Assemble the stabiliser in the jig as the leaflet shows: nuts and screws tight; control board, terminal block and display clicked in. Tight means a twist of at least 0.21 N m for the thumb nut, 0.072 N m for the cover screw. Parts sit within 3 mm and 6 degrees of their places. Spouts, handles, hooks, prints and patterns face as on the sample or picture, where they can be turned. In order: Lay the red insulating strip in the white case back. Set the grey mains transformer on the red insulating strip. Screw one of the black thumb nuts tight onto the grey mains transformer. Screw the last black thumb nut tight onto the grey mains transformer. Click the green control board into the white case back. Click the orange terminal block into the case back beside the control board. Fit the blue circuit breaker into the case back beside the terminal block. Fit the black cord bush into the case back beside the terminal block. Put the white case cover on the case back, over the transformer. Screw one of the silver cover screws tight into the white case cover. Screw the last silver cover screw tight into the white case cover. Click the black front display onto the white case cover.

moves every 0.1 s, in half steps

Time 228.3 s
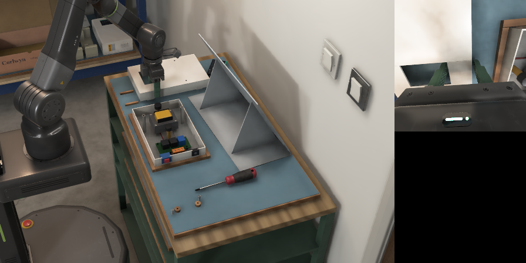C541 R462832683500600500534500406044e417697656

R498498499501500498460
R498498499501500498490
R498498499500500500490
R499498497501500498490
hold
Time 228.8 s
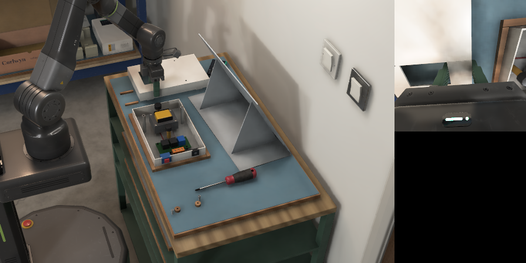C541 R462832683500600500534500406043e417697656

R500498500
R500498500
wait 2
R499480497
R498460499
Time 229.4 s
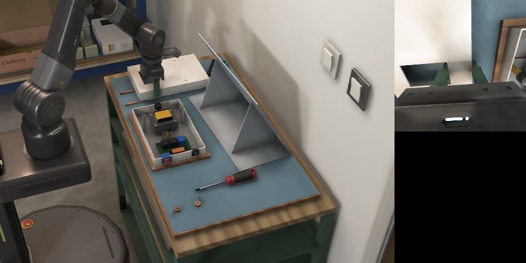C541 R462831683500600499534499406043e417696655

R500436500
R499418497
R500410490503498499500
R499412480503492499500
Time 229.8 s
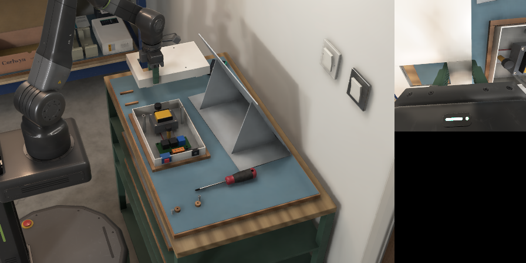C541 R462817683500600499534499406043e409689646

R500434454503480499500
R500460427501470498500
R502482413501464498500
R505494409501460498500
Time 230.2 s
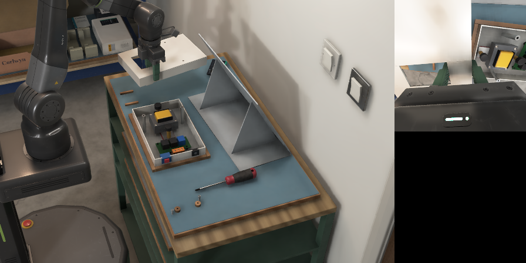C541 R462805668500600500555500416043e403684634

R511498408501458498500
R517498409501456498500
R523498411502454501500
R531498414502454501500
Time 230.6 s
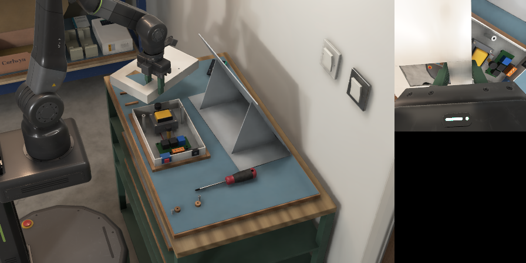C541 R466805648499600500580500441043e403683626

R538498421501452498500
R543498425501452498500
R548498431500452500500
R553498437502452501500
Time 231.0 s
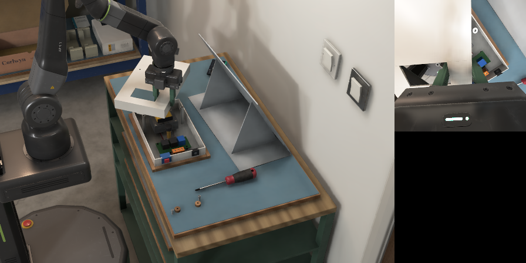C541 R475805631500600500597500475043e408683622

R558498445503452499500
R560498452503452499500
R561498457500452500500
R563500461500454500500
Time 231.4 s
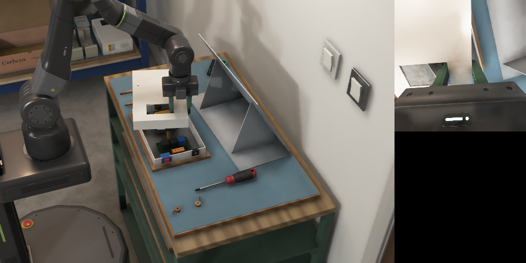C541 R489806620500600500599500514043e418687619

R552520471502464501500
R535542481502476501500
R517550493502488501500
R503548499502496501500
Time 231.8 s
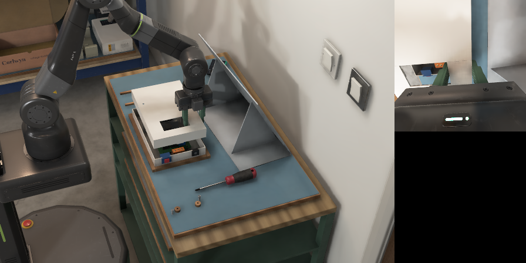C541 R498814615500600500594500534043e430692619

R494534501
R494516501
R497506501
R499502502
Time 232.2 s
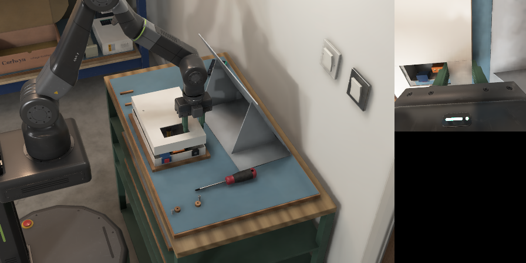C541 R497819615500600500594500534043e433694620

hold
R497496501502500504500
hold
hold
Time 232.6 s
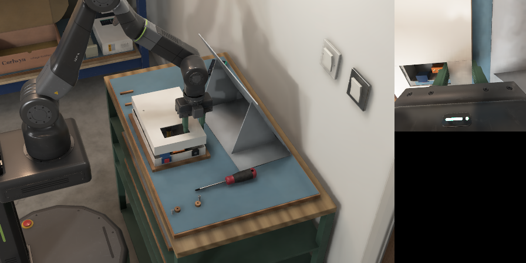C541 R498820615499600500594501534043e434694619

R497502501
R497508501500500500500
R497512501
R496512502
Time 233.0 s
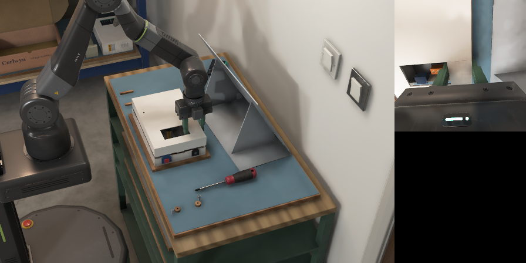C541 R498821615500600500594500534043e435695620

R497512501
R497512501500500500500
R497508501
hold
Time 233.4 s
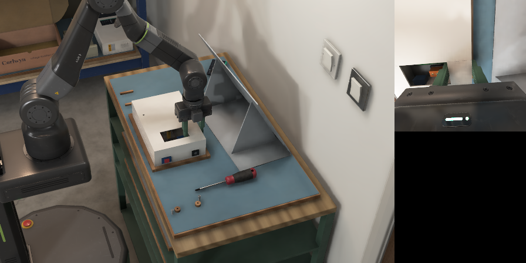C541 R497824615501600500594500534043e436696620

hold
R498506499498500499510
R498506499498500499508
hold
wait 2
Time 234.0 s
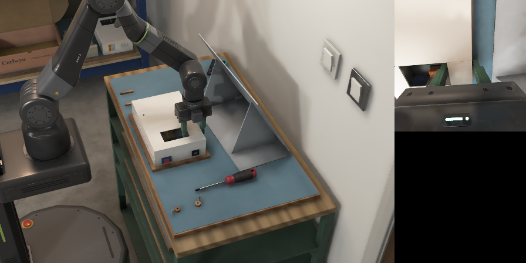C541 R497824615501600500594499534051e436696620

hold
R497486501
R497466501
R498440496
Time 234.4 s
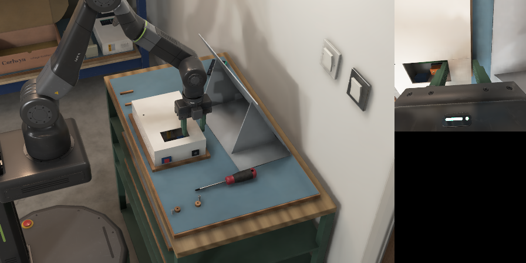C541 R497820615501600499594499534051e434695620

R498416489
R501422464500498500471
R504454427502494501500
R506484400502492501500
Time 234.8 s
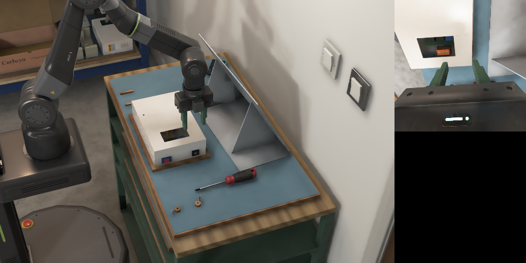C541 R498807603501600500593499537040e426690615

R507496392500490500500
R505498394499490502500
R505498394499492502500
R504500393498492499500
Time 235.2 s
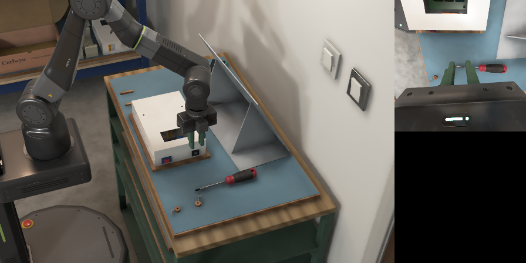C541 R500806582500600501590500543022e430691605

R505500394498490499500
R506504397500492500500
R505514406500492500500
R503532429
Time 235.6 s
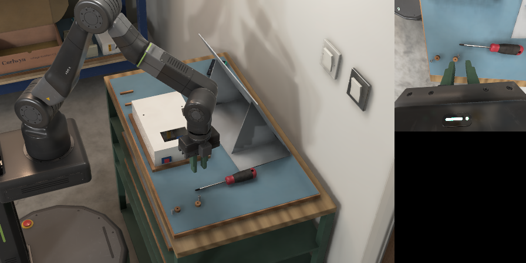C541 R501808559500600501587499549022e434695594

R501554464497498501500
R500566490497498501500
R498568499
R497554501
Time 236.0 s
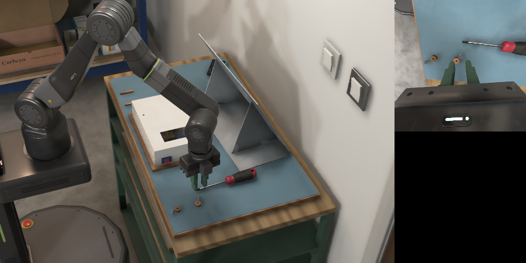C541 R502824554499600500586500550022e442702590

R496532502
R498514503
R499506502
hold
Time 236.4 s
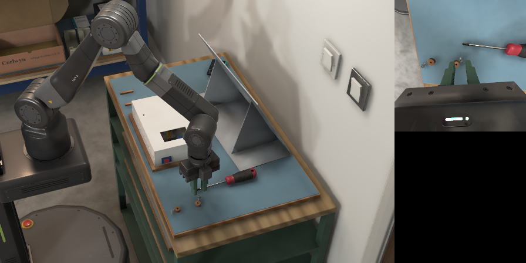C541 R502827554500600500587500550022e445704589

hold
R497498501
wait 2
R500514500501500498500
R500530500
R499528502
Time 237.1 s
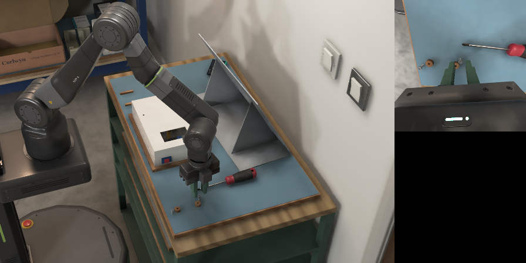C541 R502831554500600500586500550022e447706588

R499518502
R497508501
hold
hold
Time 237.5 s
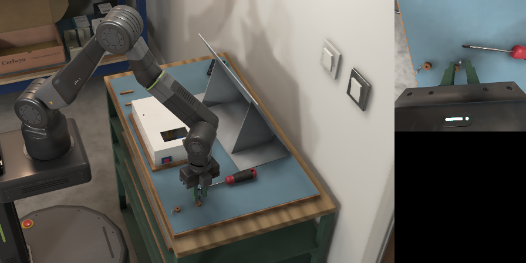C541 R502834554500600500586500550022e448707588

R499498502500500500495
hold
R497498501500500500495
R497498501
hold
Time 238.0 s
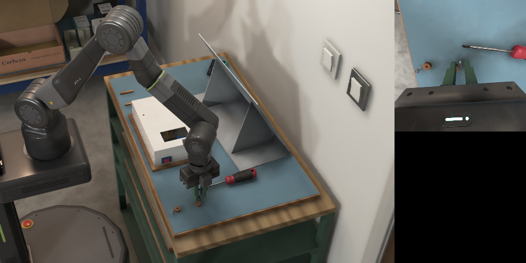C541 R502834554500600500586500550017e448707588

R499498502500500500495
hold
R497498501500500500495
hold
R497498501498500499497
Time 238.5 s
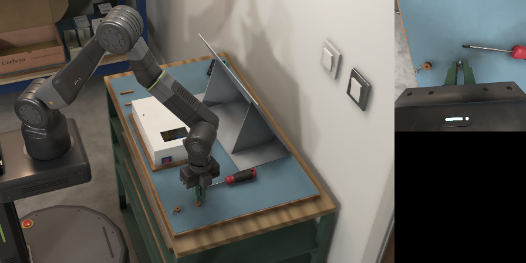C541 R502834554500600501586500550012e448707588

hold
R499498502500500500497
hold
hold
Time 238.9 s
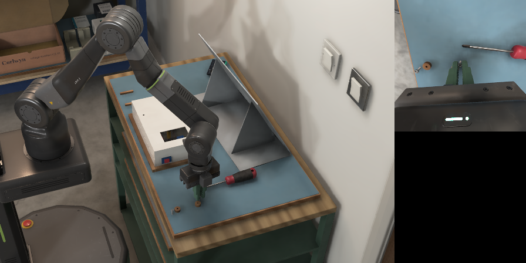C541 R502834554500600500586500550007e448707588

hold
hold
R497476501
R496448502
R498420503
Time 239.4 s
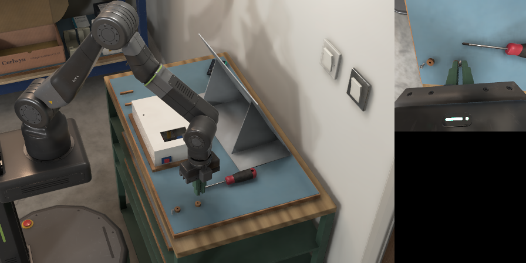C541 R502828554500600500586500550007e445704589

R495404507500498500500
R483402525500488500500
R469416549500476500500
R456448574500466500500
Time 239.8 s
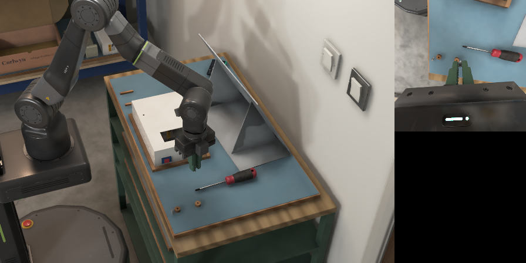C541 R497807562501600500579500561007e432694595

R447480590500458500500
R444494595502456501500
R441498595502456501500
R443500597500454500500
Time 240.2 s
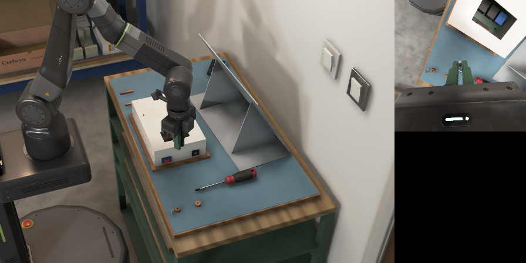C541 R485806583500600500554500584007e420687604

R443500597500454500500
R443498597502456501500
R444498595502456501500
R442500594502454501500
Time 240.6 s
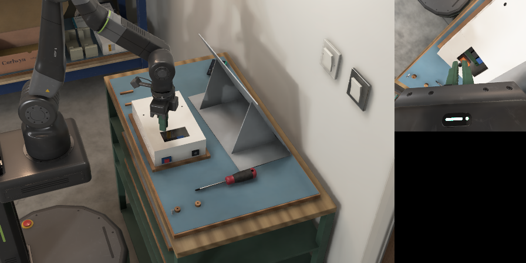C541 R472806604500600500522500598007e408683612

R444500595503454499500
R443498597501454498500
R444498595500456500500
R450502587502460501500
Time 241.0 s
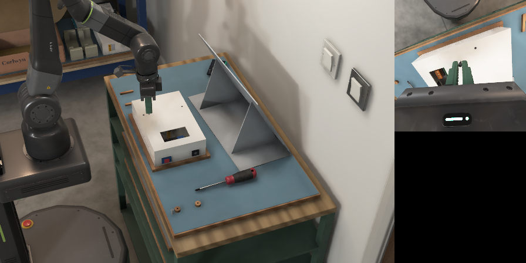C541 R460806625500600500487500599007e397680617

R460506572502466501500
R476514542502480501500
R493518514
R501514503
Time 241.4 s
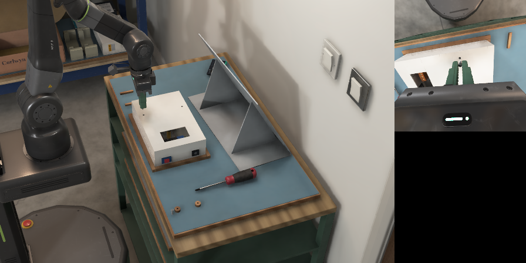C541 R456809633500600500475500597007e396680619

R500506500
R500502500
hold
hold
hold
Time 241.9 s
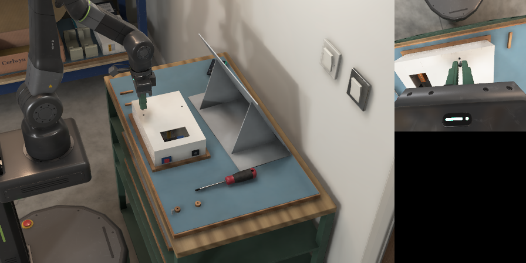C541 R456809633500600500475500597007e397680619

hold
hold
R501500498
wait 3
R499512497
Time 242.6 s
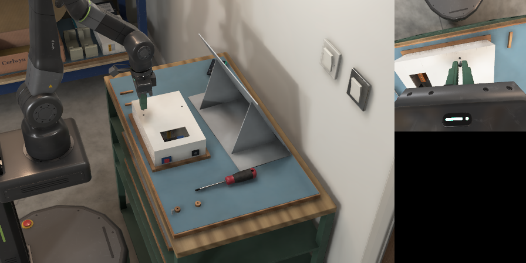C541 R456810633500600500475500597007e397680620

R499524497
R501522498
R500516500
R498512499
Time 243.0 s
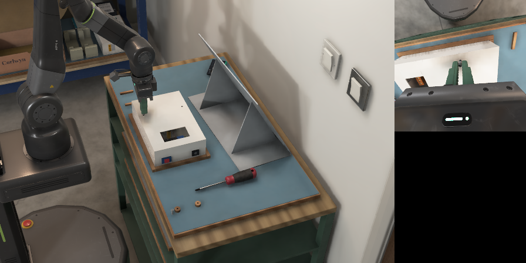C541 R456814633500600500475500597007e401682622

R498510499
hold
hold
hold
R498504499
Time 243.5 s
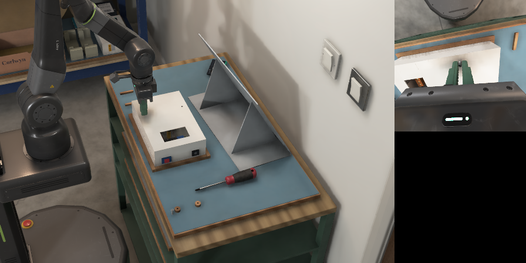C541 R456815632500600500475500597007e402682622

R498510499
R500512500
R500510500500508500500
R500506500500546500500
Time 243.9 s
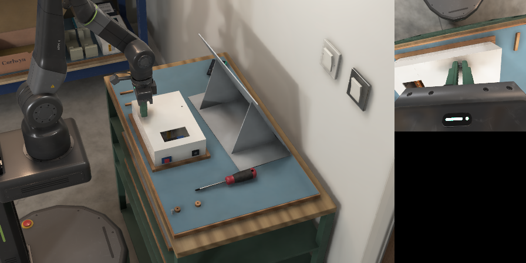C541 R456817633500600500477500597008e404682623

R499504497500588500500
R499504497498606499500
R499504497498608499500
R498504499500610500500
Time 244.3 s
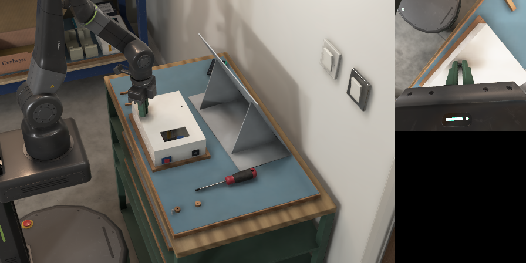C541 R456817632500600500548500588008e404682623

R498504499500610500500
R498504499500610500500
R498504499500610500500
R498504499500610500500
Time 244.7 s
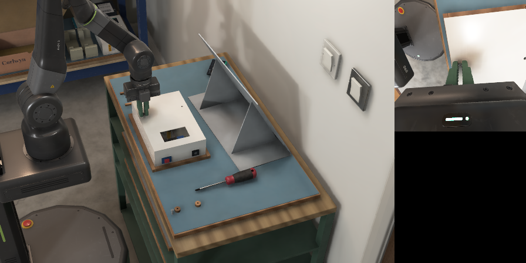C541 R456817632500600500594499533008e404682623

R498504499500610500500
R499504502500610500500
R499504502500608500500
R499504502500608500500
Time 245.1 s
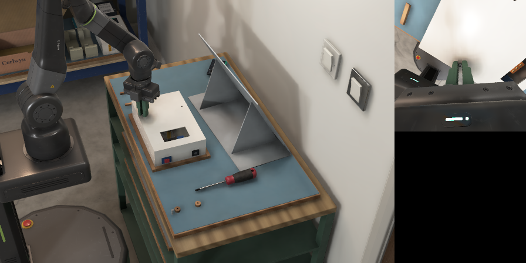C541 R455817632501600500583500444008e404682623

R499504502500610500500
R499504502500610500500
R502504501500610500500
R502504501500610500500
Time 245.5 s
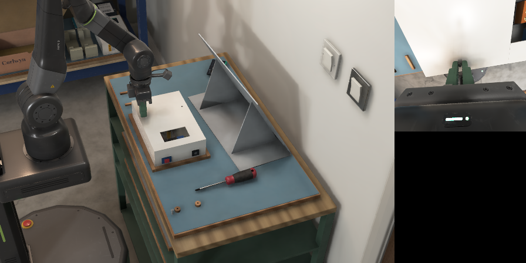C541 R455817632500600500514500401008e404682623

R502504501500610500500
R502504501500610500500
R502504501500610500500
R502504501500608500500
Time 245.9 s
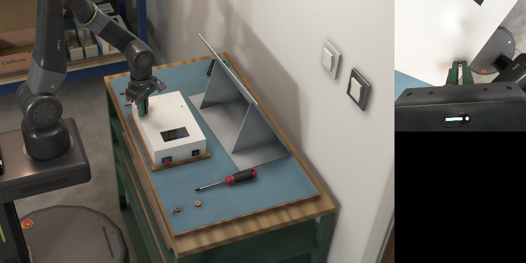C541 R455817633500600500436499423008e404683624

R502504501500608500500
R503504499500610500500
R503504499500610500500
R503504499498610499500
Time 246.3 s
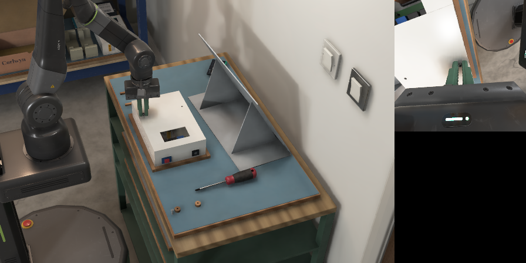C541 R456817633499600500400499496008e405683624

R503504499498610499500
R501504498498610499500
R501502498501602498500
R501502498501564498500
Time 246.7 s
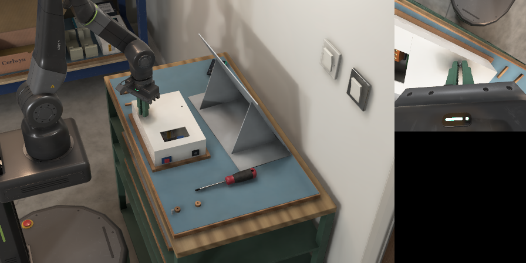C541 R456818633500600501428499570008e404683623

hold
hold
hold
R501502498498500499510
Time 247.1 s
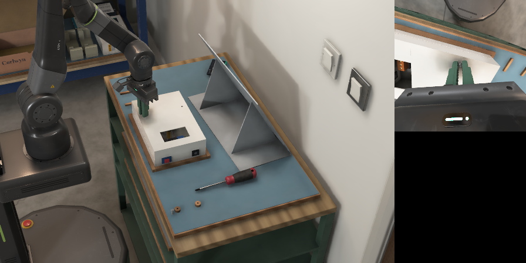C541 R456818633500600501435499576008e404683623

hold
hold
R501502498500500500500
hold
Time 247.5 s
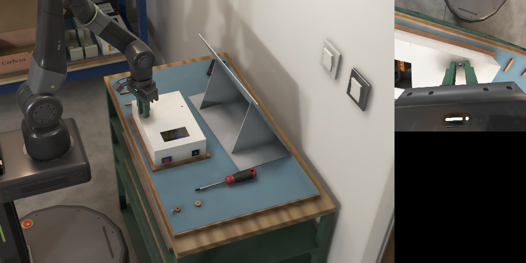C541 R456818632500600500435500576018e405683623

hold
R500500500500476500500
R500500500500432500500
R498500499500402500500
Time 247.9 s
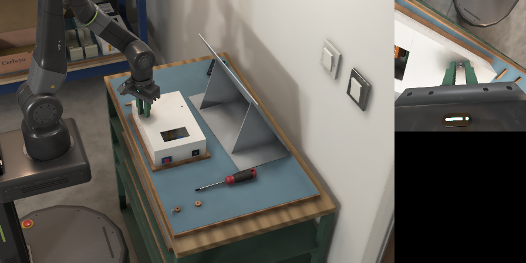C541 R456818632500600500413500550018e405683623

R498500499500392500500
R497500501500390500500
R499498502500392500500
R500498500500392500500
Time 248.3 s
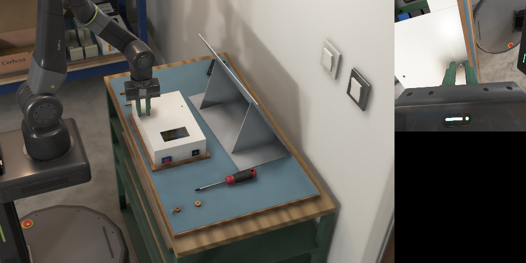C541 R456818633500600500405500469018e404683624

R498498499500392500500
R498498499500392500500
R498498499500390500500
R500500500500390500500
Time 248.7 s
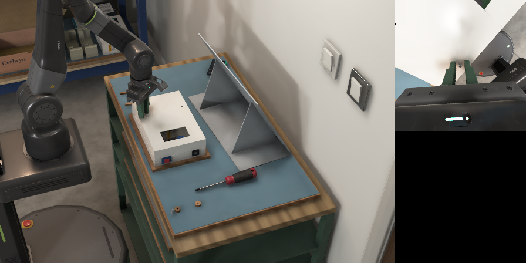C541 R456817632500600500460500409018e404682623

R500500500499392502500
R500500500499392502500
R498500499500392500500
R498500499500392500500
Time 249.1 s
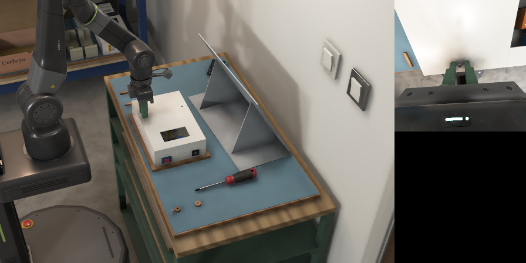C541 R456818632500600500540500408018e404682623

R498498499500392500500
R500498500500392500500
R500500500500392500500
R500500500500392500500
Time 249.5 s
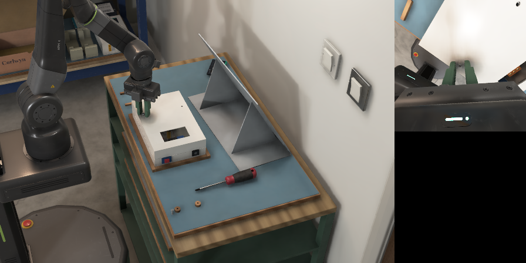C541 R456817632500600500591500459018e404682623

R498500499500392500500
R498500499500390500500
R499500502500390500500
R500498500500392500500
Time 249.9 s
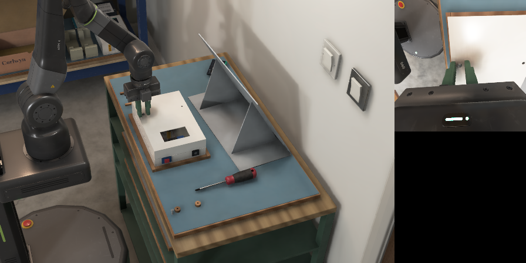C541 R456818633500600500587500549018e404682623

R498498499500392500500
R498500499500392500500
R500500500500392500500
R500500500500392500482
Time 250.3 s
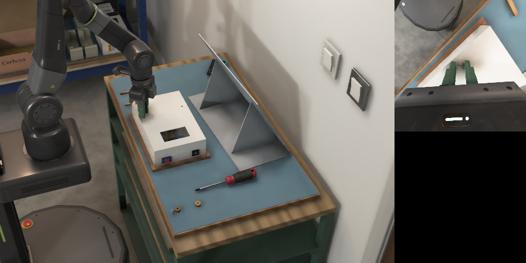C541 R456817632500600500522500598018e404682623

R498500499500392500500
R498500499500416500500
R500498500500460500500
hold
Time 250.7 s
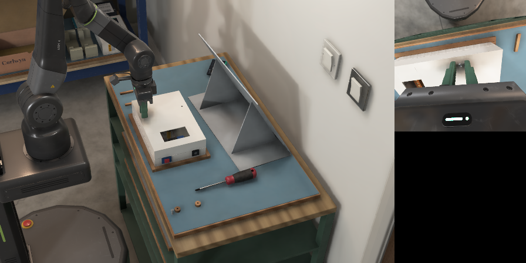C541 R456817632500600500474500597018e404682623

hold
hold
R498500499
hold
hold
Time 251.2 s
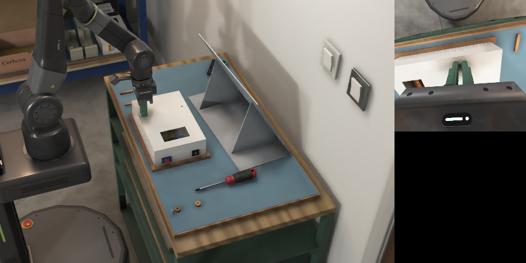C541 R456817633500600500474500596007e404682623

R498500499500546500500
R498500499500592500500
R498500499500608500500
R498500499500608500500
